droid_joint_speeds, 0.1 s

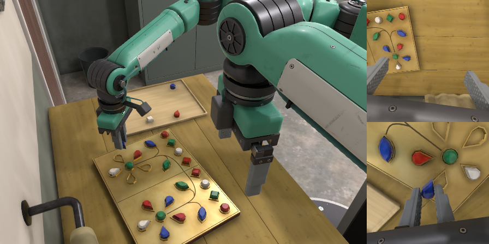R joints 96 29 -107 70 -80 79 -113, 724 -208 870, -1 0 -100, 46 89 0, 19. L joints 113 34 -89 101 -68 100 -111, 537 129 1114, 0 0 -100, 0 100 0, 110. Torso joints 559. Camera 692 427 1465, -17 -74 -65, -97 22 0

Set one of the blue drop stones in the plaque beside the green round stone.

[-0.11, -0.13, 0.00, -0.17, -0.03, -0.05, -0.13, 0.84, 0.00, 0.00, 0.00, 0.00, 0.00, 0.00, 0.00, 0.00, 0.000]
